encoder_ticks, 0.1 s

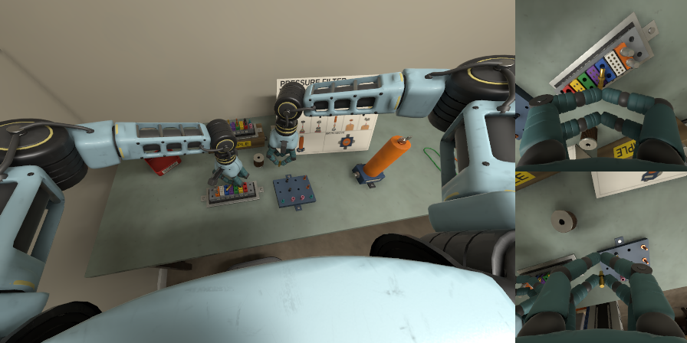R joints 100 42 -113 106 -87 73 -10, 452 -156 136, -1 0 -100, -30 -95 0, 0, tips 19 -7 131, 19 6 130, -19 11 131, -19 -10 131. L joints 88 17 -110 93 -93 70 129, 434 20 73, 0 0 -100, 62 79 0, 0, tips 19 7 109, 19 -6 109, -19 -6 109, -19 6 110. Torso joints 791. Base. Head -11 58. Camera 122 -14 617, 51 -10 -85, -19 -98 0
3186,2526,766,3255,1061,2875,1932,0,19,-7,131,19,6,130,-19,11,131,-19,-10,131,3049,2244,801,3110,988,2843,3512,0,19,7,109,19,-6,109,-19,-6,109,-19,6,110,791,0,0,2048,1924,2711

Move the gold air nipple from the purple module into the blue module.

3186,2526,766,3255,1061,2875,1932,0,19,-6,130,19,3,129,-19,6,130,-19,-5,129,3049,2250,795,3122,978,2837,3505,0,19,9,109,19,-8,109,-19,-8,108,-19,8,109,791,0,0,2048,1924,2710
